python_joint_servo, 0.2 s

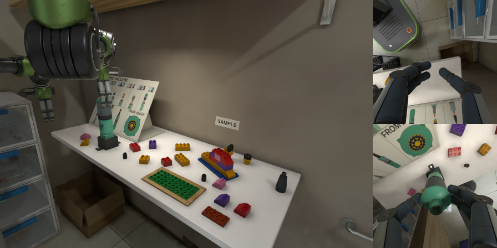R joints -28 -10 113 14 -65 158, 408 -22 197, 0 0 -100, -67 -74 0, 50, tips 0 -33 145, 12 33 146, -12 34 146. L joints 0 -16 102 -34 -63 -120, 399 276 102, 0 0 -100, 63 77 0, 15, tips 0 17 146, 12 -16 147, -12 -16 147. Torso joints 756. Base. Camera -256 -548 380, 91 24 -32, 27 -96 3
right.servo_j([-0.484, -0.173, 1.965, 0.244, -1.135, 2.765])
right.gripper.move(0.050)
right.move_thumb(0.000, -0.033, 0.145)
right.move_index(0.012, 0.033, 0.146)
right.move_middle(-0.012, 0.034, 0.146)
left.servo_j([0.002, -0.274, 1.776, -0.591, -1.092, -2.092])
left.gripper.move(0.015)
left.move_thumb(0.000, 0.017, 0.146)
left.move_index(0.012, -0.016, 0.147)
left.move_middle(-0.012, -0.016, 0.147)
torso.move(0.756)
base.move(0.000, 0.000, 0.000)

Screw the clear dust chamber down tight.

right.servo_j([-0.415, -0.138, 1.934, 0.491, -1.294, 2.345])
right.gripper.move(0.055)
right.move_thumb(0.000, -0.035, 0.145)
right.move_index(0.012, 0.035, 0.146)
right.move_middle(-0.012, 0.037, 0.146)
left.gripper.move(0.016)
left.move_index(0.012, -0.015, 0.147)
left.move_middle(-0.012, -0.017, 0.147)
